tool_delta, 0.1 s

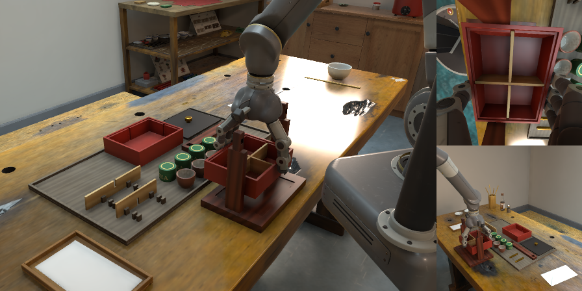R 102 466 838, 0 100 1, -82 -1 57, 134, tips 0 -80 177, 30 77 178, 0 78 178, -30 78 178. Base. Camera 567, 2 47 88, 100 -4 0

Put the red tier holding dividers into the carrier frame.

R500479512501500500485t500537503i500478503m500478503r500478503 B500500500
